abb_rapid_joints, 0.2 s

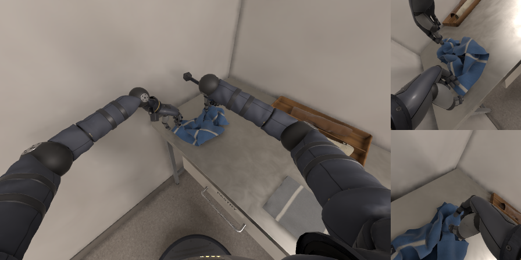R joints 63 24 -61 83 26 -93 90, 670 -157 968, 12 13 -99, 75 -66 0, 11, tips 15 29 124, 15 65 125, 6 44 74, -10 40 66, -21 39 60. L joints 67 19 -72 64 86 -58 -34, 630 21 904, 0 0 -100, -34 94 0, 28, tips 15 -26 124, 21 -68 126, 4 -68 125, -13 -69 122, -28 -71 110. Torso joints 729. Base. Head -8 49. Camera 128 -11 1438, 65 -10 -75, -15 -99 0
T_ROB_R: MoveAbsJ [63.1,24.3,-61.3,83.5,25.7,-93.0,89.6], vmax, fine, tool0;
T_ROB_R: g_MoveTo 10.7;
T_ROB_R: Set_thumb [15.2,28.5,124.3];
T_ROB_R: Set_index [15.2,64.9,125.3];
T_ROB_R: Set_middle [6.4,43.6,74.3];
T_ROB_R: Set_ring [-9.7,40.1,66.1];
T_ROB_R: Set_little [-21.3,39.2,59.7];
T_ROB_L: MoveAbsJ [66.9,19.4,-71.5,64.5,85.8,-57.6,-34.2], vmax, fine, tool0;
T_ROB_L: g_MoveTo 27.6;
T_ROB_L: Set_thumb [15.2,-25.5,124.3];
T_ROB_L: Set_index [21.3,-68.0,125.6];
T_ROB_L: Set_middle [4.1,-68.1,125.2];
T_ROB_L: Set_ring [-12.6,-68.6,122.0];
T_ROB_L: Set_little [-27.5,-70.8,109.6];
Set_torso [729.0];
Set_base [0.0,0.0,0.0];
Set_head [-8.5,48.8];

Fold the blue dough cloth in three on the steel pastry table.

T_ROB_R: g_MoveTo 10.5;
T_ROB_R: Set_thumb [15.3,28.4,124.3];
T_ROB_R: Set_index [14.5,64.9,125.4];
T_ROB_R: Set_middle [6.3,42.9,74.3];
T_ROB_R: Set_ring [-9.8,39.5,66.0];
T_ROB_R: Set_little [-21.5,38.7,59.1];
T_ROB_L: MoveAbsJ [66.3,18.7,-71.3,63.0,86.3,-57.6,-36.4], vmax, fine, tool0;
T_ROB_L: g_MoveTo 27.7;
T_ROB_L: Set_thumb [15.4,-25.4,124.3];
T_ROB_L: Set_index [21.3,-68.1,125.5];
T_ROB_L: Set_middle [4.1,-68.2,125.2];
T_ROB_L: Set_ring [-12.6,-68.6,121.9];
T_ROB_L: Set_little [-27.5,-71.0,109.6];
Set_base [0.3,0.0,0.0];
